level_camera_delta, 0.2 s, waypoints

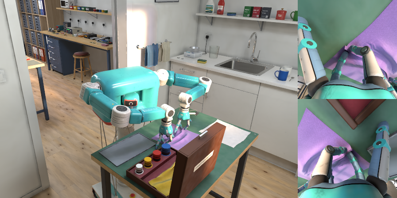R 120 837 1232, 1 100 0, -75 0 66, 2, tips 0 -10 120, 85 0 117, 0 5 119, -82 0 119. L 249 833 1406, 1 100 0, 75 -1 -66, 10, tips 0 17 125, 96 0 109, 0 -6 124, -93 0 112. Base. Camera 847, 1 41 91, 100 -2 0

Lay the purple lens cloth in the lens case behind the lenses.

R499502500500500501498t500502499i498500501m500497498r497500498 L498502502501500501490t500496498i500500500m500507501r497500497 B500500500
